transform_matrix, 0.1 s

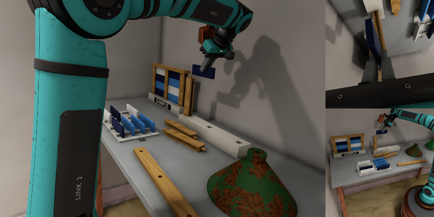R 739 75 271, 22 53 -82, -92 39 0, 8. Base. Camera -67 -318 371, 77 57 -30, 60 -80 5
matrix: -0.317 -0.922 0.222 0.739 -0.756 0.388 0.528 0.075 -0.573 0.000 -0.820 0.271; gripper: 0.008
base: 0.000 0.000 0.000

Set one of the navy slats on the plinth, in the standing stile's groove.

matrix: -0.317 -0.922 0.222 0.739 -0.756 0.387 0.527 0.076 -0.572 -0.001 -0.820 0.268; gripper: 0.000
